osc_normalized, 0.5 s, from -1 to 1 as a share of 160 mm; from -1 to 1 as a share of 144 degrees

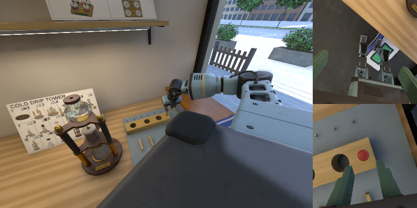R 405 -569 145, 28 -19 -94, -56 -83 0, 35. L 328 159 468, 0 0 -100, 0 -100 0, 110. Base. Head -50 38. Camera 94 -66 635, 51 -60 -62, -77 -64 0

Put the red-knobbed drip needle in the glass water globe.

[0.109, -0.079, -0.160, 0.000, 0.000, 0.000, 0.37, 0.000, 0.000, 0.000, 0.000, 0.000, 0.000, -1.00, 0.000, 0.000, 0.000, 0.000, 0.000]
